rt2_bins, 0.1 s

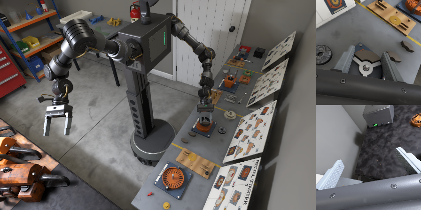R 105 -814 467, 42 -75 -51, -91 -33 -26, 110. L 566 -128 86, 40 -72 -57, -88 -48 0, 55. Base. Camera 770 -975 1100, -41 58 -71, 85 52 -6

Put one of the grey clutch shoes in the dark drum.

0 128 128 128 128 128 128 0 128 128 128 128 128 128 101 128 128 128
